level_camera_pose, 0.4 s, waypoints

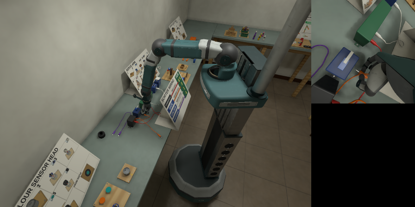R -94 1009 900, -29 80 -52, 43 60 68, 0, tips 18 35 106, 21 55 107, 6 45 62. Base. Camera 1043, 0 70 72, 100 0 0
R476752475471580448543560568000t500500500i500500500m500500500 B500500500

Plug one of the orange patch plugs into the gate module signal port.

R475752476476581446552557564000t503508496i500490492m500501499
